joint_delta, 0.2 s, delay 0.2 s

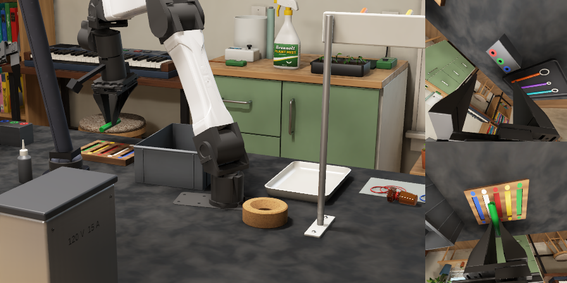R joints 53 30 73 74 99 63, 288 22 85, 15 -6 -99, 18 98 -4, 12. L joints -12 -13 117 52 78 16, 334 311 127, 43 -12 -89, -36 88 -29, 75. Camera -1181 -570 480, 94 22 -27, 23 -97 0

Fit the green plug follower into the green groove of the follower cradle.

R509611392489498517497
